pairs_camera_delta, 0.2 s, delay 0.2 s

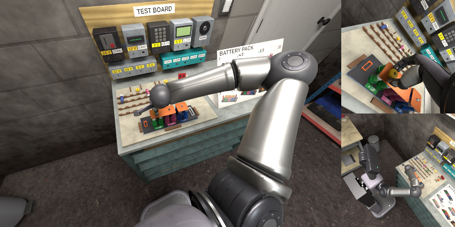R -68 -11 564, 1 63 78, -30 -74 60, 27, tips 13 20 104, 20 59 105, 6 60 105, -8 34 55. Base. Head -25 52. Camera 1385, 0 -61 -79

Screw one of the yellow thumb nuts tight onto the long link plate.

position x=-1 y=+0 z=-1 rotation rx=+0.9 ry=-21.9 rz=-27.0 grip=-9 thumb thumb_x=+0 thumb_y=+4 thumb_z=+0 index index_x=+0 index_y=-5 index_z=+0 middle middle_x=+0 middle_y=-4 middle_z=+0 ring ring_x=+0 ring_y=+0 ring_z=+0
